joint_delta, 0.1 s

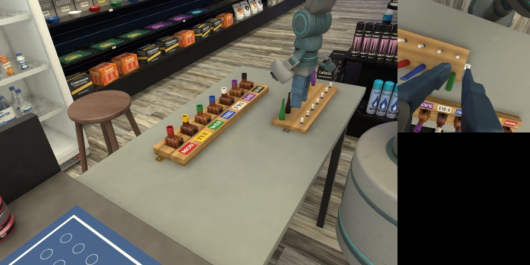R joints 11 23 134 4 20 -31, 421 -72 104, 6 1 -100, -28 96 -1, 28. Torso joints 248. Base. Camera -75 642 559, 69 -47 -55, -60 -80 -8

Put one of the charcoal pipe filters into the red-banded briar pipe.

R516544483468505511500 B500500500
